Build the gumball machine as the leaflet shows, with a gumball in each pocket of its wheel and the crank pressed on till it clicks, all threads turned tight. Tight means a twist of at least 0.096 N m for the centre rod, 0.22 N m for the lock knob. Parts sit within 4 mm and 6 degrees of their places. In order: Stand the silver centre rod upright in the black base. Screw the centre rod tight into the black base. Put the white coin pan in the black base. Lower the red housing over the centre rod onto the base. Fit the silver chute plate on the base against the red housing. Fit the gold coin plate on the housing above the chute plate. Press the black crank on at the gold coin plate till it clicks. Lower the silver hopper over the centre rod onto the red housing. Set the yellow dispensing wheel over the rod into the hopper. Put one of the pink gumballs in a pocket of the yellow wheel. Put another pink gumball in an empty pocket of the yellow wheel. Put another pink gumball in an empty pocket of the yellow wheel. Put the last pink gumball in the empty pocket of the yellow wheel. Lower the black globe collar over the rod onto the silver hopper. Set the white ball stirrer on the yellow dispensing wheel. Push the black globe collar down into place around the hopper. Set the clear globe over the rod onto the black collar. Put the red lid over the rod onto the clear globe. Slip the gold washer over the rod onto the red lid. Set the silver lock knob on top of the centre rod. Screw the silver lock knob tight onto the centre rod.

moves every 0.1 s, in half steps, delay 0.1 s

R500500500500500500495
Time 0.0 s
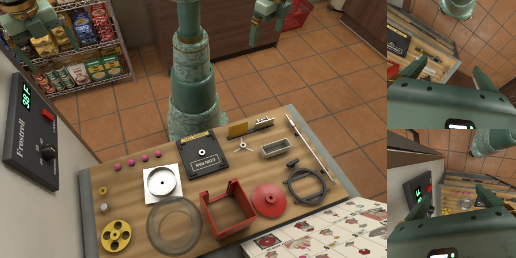C557 R402606378499600501578500562110e381568445 L555623417500600500579499562110e552588486

R518496497500486500500 L504496501498514499500
R546492494500464500491 L508492502496538499495
R568486490500446500500 L513488504496556499500
R577486489500438500494e510496455 L516488503494564498496
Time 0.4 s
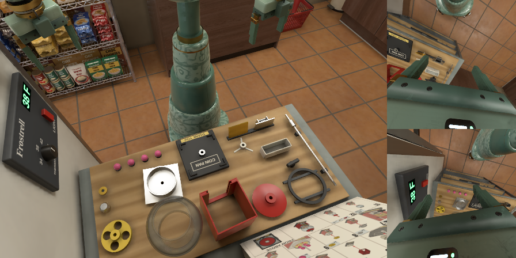C557 R410604377499600501562500578099e382567440 L556622417501600498591500542105e555588487

R580486488500434500500e515498448 L516486503494568498500
R582486487500432500494e516496444 L516484503494568498497
R582484487498432499500e517492440 L515486505494570500500
R581484488499434497494e522490440 L513486504494570500497
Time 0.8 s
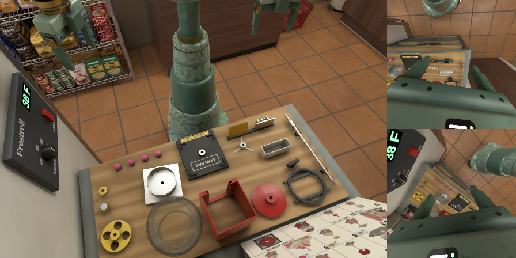C557 R427602374499600500519500598087e385565428 L559619418500600494600500494098e562588490

R581484488501434498500e526490439 L513484504495568503500
R580484488501434498495e532492439 L513484504495568503497
R580486486500434500500e539494439 L515486505495568503500
R582486487499434497494e537484436 L515484505495568503496
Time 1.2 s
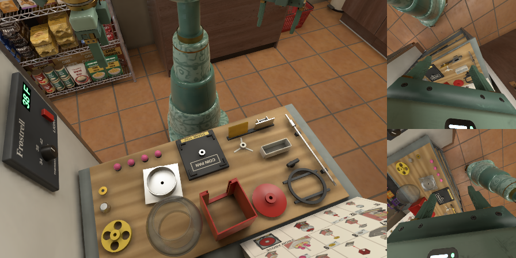C557 R444599371499600500471499596076e391563415 L562616419495599491585500447092e568586491

R582484487499434497500 L515482505495568503500
R582486487501434498494 L515484507496570505496e537482503
R582486487501434498500e560498446 L516482509496570505500e544476501
R585486485501434498496e563500449 L516482509496568505496e546470500
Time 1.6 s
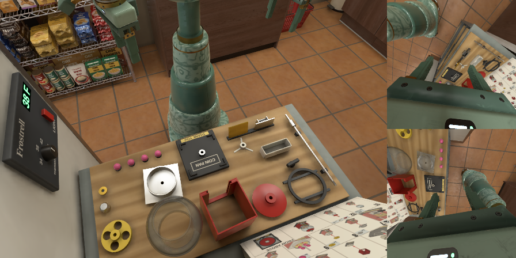C557 R461596368499600500430499572064e401560403 L565612420488599493549500413084e576583492

R584486487499432497500e566502452 L516482509498568506500e543470497
R584484487499432497500e569498455 L520480511498568506495e544464495
R582486487501434498500e568492459 L520480511500568506500e542462493
R582484487501434498500e571492462 L522476511500570506494e543456491
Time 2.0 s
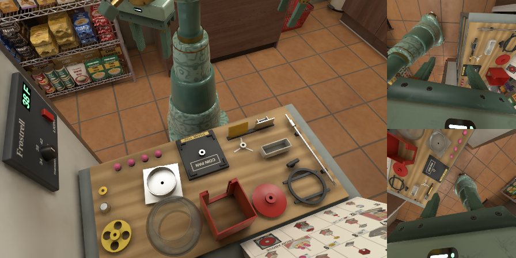C557 R478593365499600500405499530060e415559393 L569608422482598500502500400075e585576491

R584486487501434498500e572490466 L525474512500570506500e543452491
R584486487499434497500e574490471 L529472514501568504492e538448491
R584486487499434497500e576488474 L535468515503568505500e541440490
R581486488499434497500e576488478 L541462517503568505500e538438491
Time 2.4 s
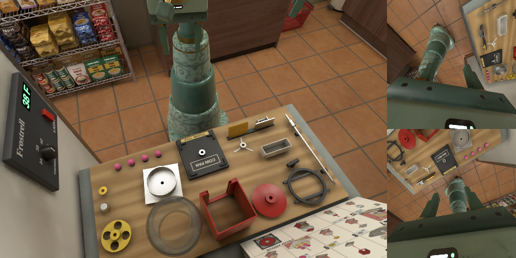C557 R495590362499600500401499483060e430557386 L575603424480597510453500412061e593565489

R571488489501444498500e566492485 L554450522503562505500e545428498
R551490493501460498500e549494491 L567438526503552503500e549416505
R530494497499476497500e527496496 L564442523503536503500e541424509
L547456517502520501500e527446509
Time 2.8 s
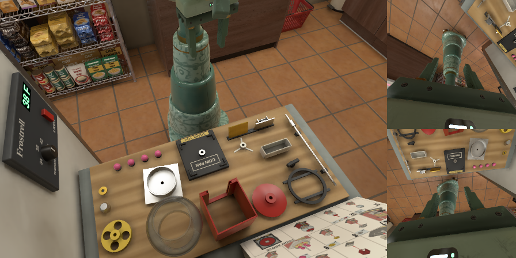C557 R506589360500600500412500453060e441555384 L588591429483597519424500435061e602549489

L524474510500508500500e515472507
R497500501500500500500 Le507488504
hold
hold
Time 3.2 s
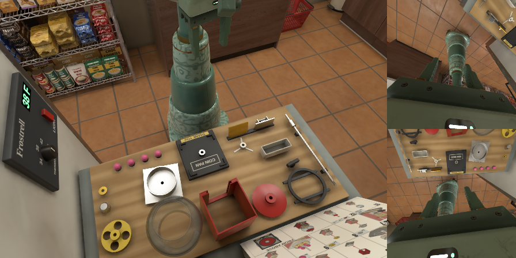C557 R506588360500600500412500452060e441555384 L591588430484597520422500438061e604545490

hold
B501500499
B504499496
B507497491
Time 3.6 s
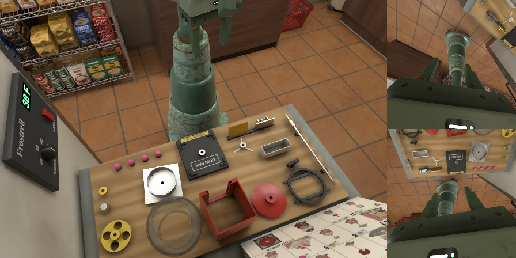C557 R506588360500600500412500453060e441555383 L591588429484597520422500438061e605545489

B511495486
B514494482
B517493479
B520492476
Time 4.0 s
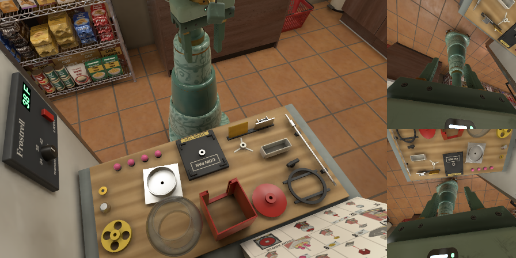C557 R501589353500600500410500457060e437555380 L589588418485597521419500442061e606546478

B522491472
B524490470
B525490469
B526489468
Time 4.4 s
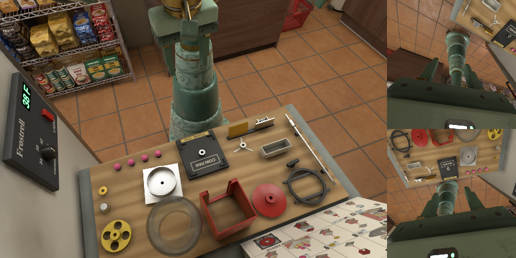C557 R491588342500600500406500465060e430555375 L585588400487597522414500449061e606546458

B526489467
B526489468
L499498502 B525490469
B523490471
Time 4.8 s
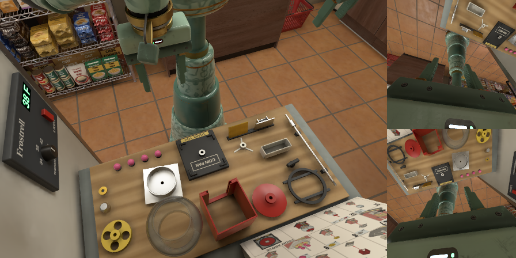C557 R480589331500600500404500474060e422555370 L578588380489597523410500457061e605545436

B521491473
B519492476
B517494479
B513495484
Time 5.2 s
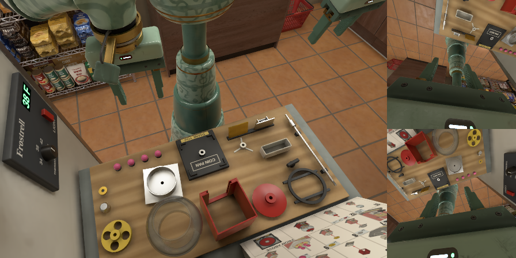C557 R470589324500600500402500481060e415555366 L572588365490597524407500464061e603545419

B510496488
B507497492
hold
hold
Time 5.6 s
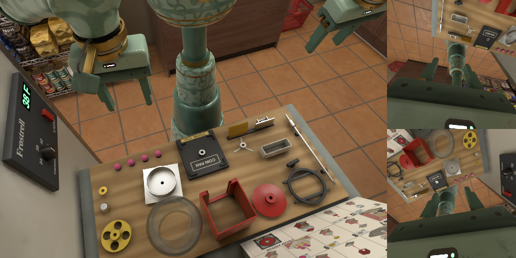C557 R466589321500600500401500483060e412555365 L569588360491597524406500466061e602545413

hold
hold
hold
hold
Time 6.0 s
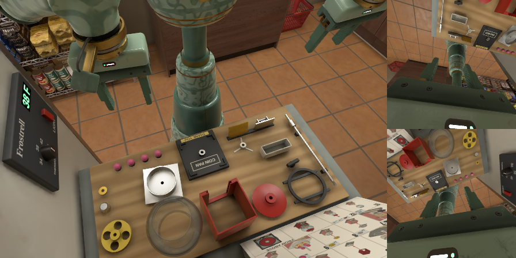C557 R467588322500600500401500483060e413555365 L570588361491597524406500466061e602545413

hold
R499502502 L499504502
R499510502e492500498 L499510502e504504499
R501522503e489504494 L499520502e506508500
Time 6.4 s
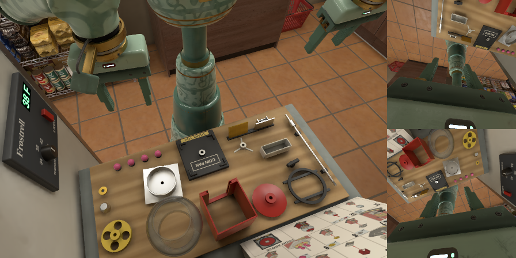C557 R467589322500600500401500483060e412555365 L569589361491597524406500466061e602546413

R500532500e489512494 L500530500e506518500
R500536500e492522498 L500538500e504528499
R498546499e494532498 L502548501e504536501
R499554502e494538500 L501554503e502542501
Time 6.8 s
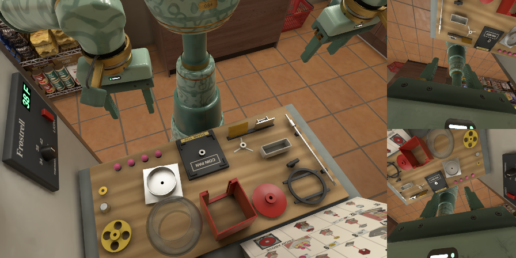C557 R467598322500600500401500483060e410559364 L569597360491597524406500466061e603551413

R501548503e496536499 L501550503e502542501
R501542503e496534499 L499542502e503538499
R500538500e497534497 L500538500e503536499
R498542499e497536497 L500542500e503538499
